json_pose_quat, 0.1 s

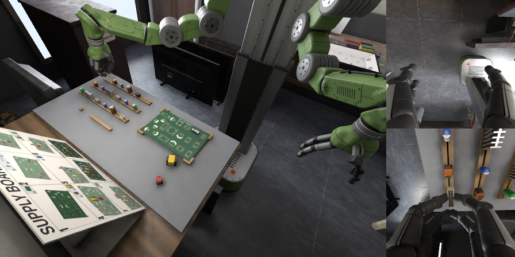R 433 -614 66, 0 -17 -98, 100 0 0, 6, tips 18 -10 145, 18 12 145, -18 4 145, -18 -6 145. L 370 378 118, 0 0 -100, 0 -100 0, 126, tips 18 74 147, 18 -74 147, -18 -74 147, -18 74 147. Base. Camera 844 175 579, -56 -33 -76, -57 82 5
{"right": {"position": [0.433, -0.614, 0.066], "rotation": [0.062, 0.705, 0.704, -0.062], "gripper": 0.006, "thumb": [0.018, -0.010, 0.145], "index": [0.018, 0.012, 0.145], "middle": [-0.018, 0.004, 0.145], "ring": [-0.018, -0.006, 0.145]}, "left": {"position": [0.370, 0.378, 0.118], "rotation": [0.001, -1.000, 0.000, 0.001], "gripper": 0.126, "thumb": [0.018, 0.074, 0.147], "index": [0.018, -0.074, 0.147], "middle": [-0.018, -0.074, 0.147], "ring": [-0.018, 0.074, 0.147]}, "base": [0.000, 0.000, 0.000]}

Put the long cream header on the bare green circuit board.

{"right": {"position": [0.443, -0.581, 0.073], "rotation": [0.060, 0.705, 0.704, -0.062], "gripper": 0.000, "thumb": [0.018, 0.010, 0.135], "index": [0.018, -0.018, 0.129], "middle": [-0.018, -0.025, 0.126], "ring": [-0.018, 0.023, 0.127]}}
